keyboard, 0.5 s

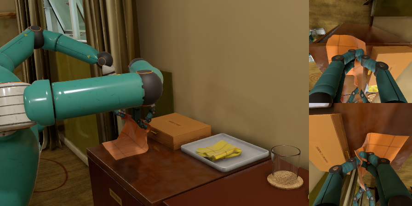R -67 418 1267, 0 95 31, -84 17 -51, 0, tips 0 -6 145, 12 5 147, -12 1 145. L -168 420 1430, 22 97 -5, 84 -16 52, 0, tips 0 -2 143, 12 0 144, -12 -4 147. Base. Camera 520, -2 26 97, 100 7 0

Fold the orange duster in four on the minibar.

R> a7 f1 s8 i1 e2 l1 L> d1 f1 s4 e2 l1
